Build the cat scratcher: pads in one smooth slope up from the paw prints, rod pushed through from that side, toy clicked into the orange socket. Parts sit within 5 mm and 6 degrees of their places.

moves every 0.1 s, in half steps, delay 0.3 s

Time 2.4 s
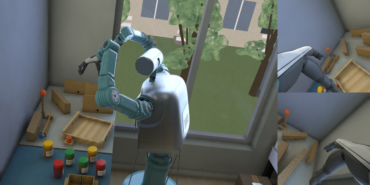C528 R477707749500600500405501531096t515488623i521606624m504606625e543686793 L461694645500600500595500468096t515512623i521394624m504394625e490688578

hold
R502496500 L502496500
R502484500e488502500 L504484500e488498506
R504468498e482498499 L504470498e482490513
R504458498500500502500e484488494 L502458498500500502500e484480514
R502450498e486480490 L504450498e489472518
R500452500e492476490 L502452500e492468514
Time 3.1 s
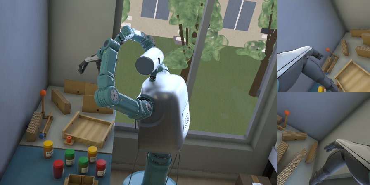C528 R478702748500600500405500531096t515488623i521606624m504606625e542686793 L462689645500600500595500468096t515512623i521394624m504394625e488687580

R500456500e496472490 L500456500e496466510
R500454500e498470490 L500456500e500464510
R500462500e498472492 L500462500e500468506
R500462500e498472492 L498462502e500468506
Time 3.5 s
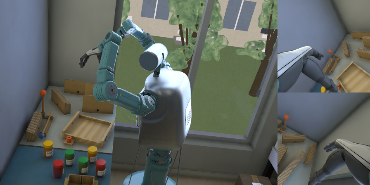C528 R478691748500600500405500531096t515488623i521606624m504606625e540681791 L462678645499600500595501468096t515512623i521394624m504394625e486680583

R500456500e500468490 L498456502e502464508
R500460500e500470490 L500460500e502466508
R498464500e498474492 L500464500e502468504
R498464500e498472490 L498462500e504464504
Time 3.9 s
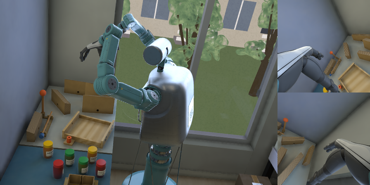C528 R478682748500600500405500531096t515488623i521606624m504606625e539674789 L462669645499600500595501468096t515512623i521394624m504394625e487672585

R498460500e498472490 L498460500e506462504
R498462500e496476490 L498462500e506464504
R496466502e494480490 L496466502e504466502
R496476502e494484492 L496474502500500498500e506470498
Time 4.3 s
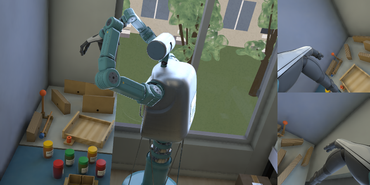C528 R478674748500600500405500531096t515488623i521606624m504606625e539668787 L462661645499600500595501468096t515512623i521394624m504394625e487665586

R498486500e492496494 L498486500e504480496
R498496500500500498500e492506496 L498498500
Re494504496
hold
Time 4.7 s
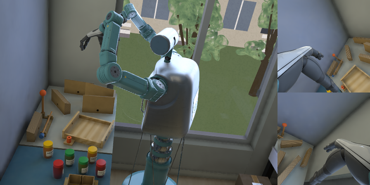C528 R477670748500600500405500531096t515488623i521606624m504606625e538665786 L461657645500600500595500468096t515512623i521394624m504394625e488659585

R502498500
hold
L494508498t500495501i500505501m500506500
L480528497500496502500t500489501i500511501m500511500e505510482
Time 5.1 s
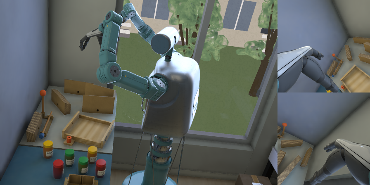C528 R477670749501600499405501531096t515488623i521606624m504606625e537666785 L461657645500600500595500468096t515512623i521394624m504394625e488659585

L464550495502494504500t500489501i500512501m500512500e515516464
L450570491502492508500t500487500i500512500m500512500e513526462
L442584490502490508500t500488500i500511500m500512500e507540464
L438590490502490508500t500488500i500511500m500512500
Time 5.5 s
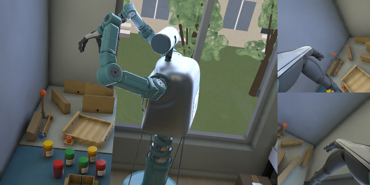C528 R477670749501600500405501531096t515488623i521606624m504606625e537666785 L456664644498600501596502471081t515501624i521406626m504405625e490661582

L438592490502490508500t500494500i500503500m500502500
L438590490502490508500t501482498i500511499m500506499
L438590492502490510500t500497500i500503500m500503500
L436592492502490510500t500488499i500509499m500507499
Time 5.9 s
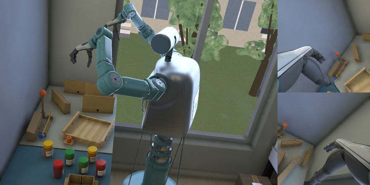C528 R477670749501600500405501531096t515488623i521606624m504606625e537666785 L442684642492600501597508478059t515490624i521416626m504415625e490671575

L436590490502490508500t499506500i500497500m500501500
L438590490502490508500t499505500
L438590490500490510500
L438590492500490510500
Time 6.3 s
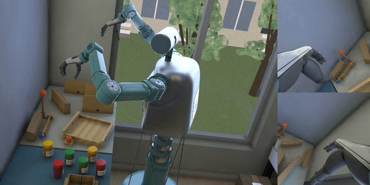C528 R477670749501600500405501531096t515488623i521606624m504606625e537666785 L428703640486599502598514486046t515482624i521422625m504420625e490680573

L438592492500490510500
L438590492502490510500
L436590492502490508500
L436590492500490508500e485532524
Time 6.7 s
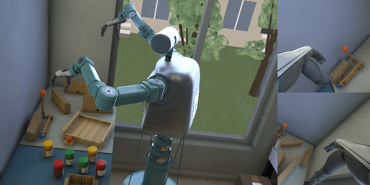C528 R477670749501600500405501531096t515488623i521606624m504606625e537666785 L416720639480598501598520492053t515487624i521419625m504419625e488688574

L436592492500490510500e483532530
L438590492500490510500e483536534
L438588492500490510500
L440586492500490510500
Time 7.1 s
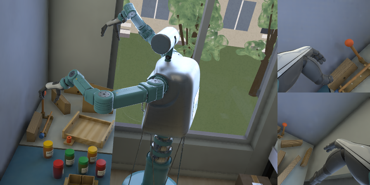C528 R477670749501600500405501531096t515488623i521606624m504606625e537666785 L402740637475597500597525499053t515487624i521419625m504419625e485696579

L450572493500492508500
L462550497500494506500
L476526499500496504500
L490510500
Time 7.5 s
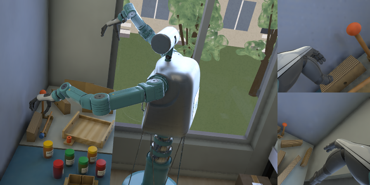C528 R477670749501600500405501531096t515488623i521606624m504606625e537666785 L389759635469595498595531506053t515487624i521419625m504419625e481705588

L498502500
hold
hold
L498516500
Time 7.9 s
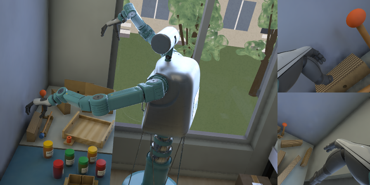C528 R477670749501600500405501531096t515488623i521606624m504606625e537666785 L387762634468595497594532507053t515487624i521419625m504419625e481707591

L496534500
L496546500
L498548500e500518514
L500544500e498516514
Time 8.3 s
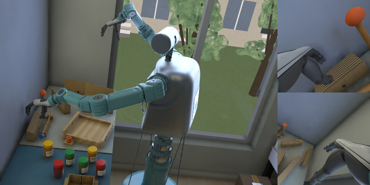C528 R477670749501600500405501531096t515488623i521606624m504606625e537666785 L387766635468595498594532507053t515487624i521419625m504419625e481709593

L500532500e500514510
L500518500e500508506
hold
hold
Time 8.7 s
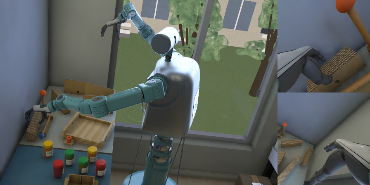C528 R477670749501600500405501531096t515488623i521606624m504606625e537666785 L386775635468595497594532507053t515487624i521419625m504419625e480713595

L500500500t500497500i500503500m500502500
Lt500494500i500505500m500504500
hold
Li500505500m500504500
Lt500501500i500504500m500504500
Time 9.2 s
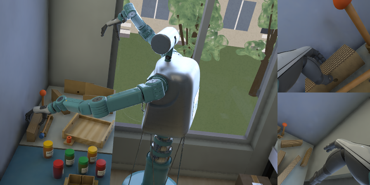C528 R477670749501600500405501531096t515488623i521606624m504606625e537666785 L386775635468595498594533507047t515484624i521422625m504422625e480713596

Li500499500m500504500
Lt501497500i500501500m500499500
Lt501491499i500503500m500499500
Lt501487498i500507499m500501499
Lt501490499
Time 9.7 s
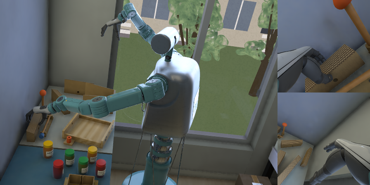C528 R477670749501600500405501531096t515488623i521606624m504606625e537666785 L386775635468595498594533507045t515485624i521424625m504425625e480713596

Lt500490499i500508499m500504500
Lm500504500
hold
hold
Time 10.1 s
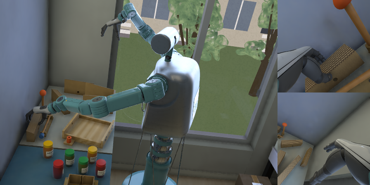C528 R477670749501600500405501531096t515488623i521606624m504606625e537666785 L386775635468595498594532507042t515481624i521425625m504424625e480713596

L500480500
L500456500
L504430500
L510412502
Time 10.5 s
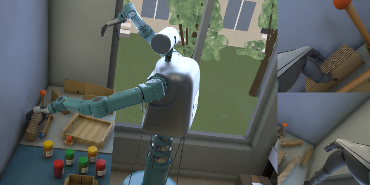C528 R477670749501600500405501531096t515488623i521606624m504606625e537666785 L386775635468595497594532507042t515482624i521425625m504424625e480712595

L524406505e505454464
L540408507e509454460
L550420509
L554432510
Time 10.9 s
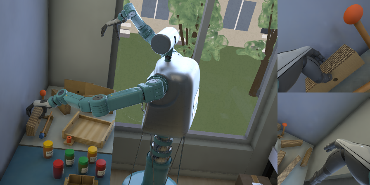C528 R477670749501600500405501531096t515488623i521606624m504606625e537666785 L388759635467594498594533507041t515482624i521426625m504425625e481705589

L544450509
L530468505
L514484504
hold
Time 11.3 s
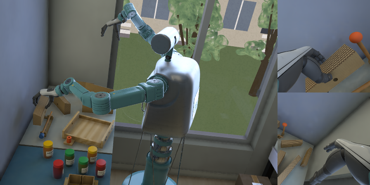C528 R477670749501600500405501531096t515488623i521606624m504606625e537666785 L398743637467594498594533507041t515482624i521426625m504425625e484698582

hold
hold
hold
B499500506
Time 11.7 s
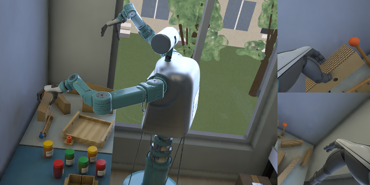C528 R477670749501600500405501531096t515488623i521606624m504606625e537666785 L401740637468595497594533507041t515482624i521426625m504425625e484698581

B498499517
B496498530
B494498541
B492498551
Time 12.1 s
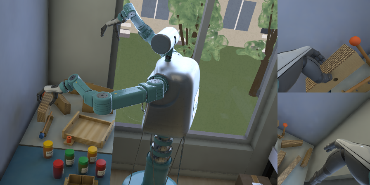C528 R475670745501600500404501528096t515488623i521606624m504606625e535666784 L403740631468595496594532510041t515482624i521426625m504425625e486698579

B491497559
Lt502489498i499506499 B491497566
B490497571
B490496574
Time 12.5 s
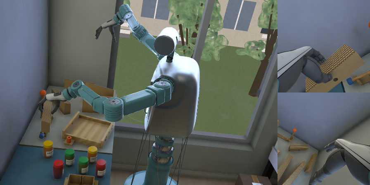C528 R468670726501600500401501512096t515488623i521606624m504606625e521666775 L416740601469595491591533526041t515482624i521426625m504425625e505698565

B490496575
B490496573
L500500500 B490496570
B490497565
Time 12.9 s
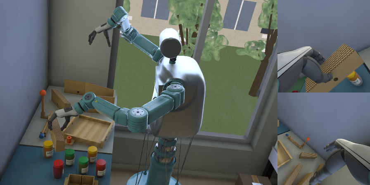C528 R464670701501600500400501491096t515488623i521606624m504606625e504666758 L438740569471595485584533544041t516481624i521425625m504425625e536698550

B492498558
Lt500490498 B493498550
B494498540
B496498529
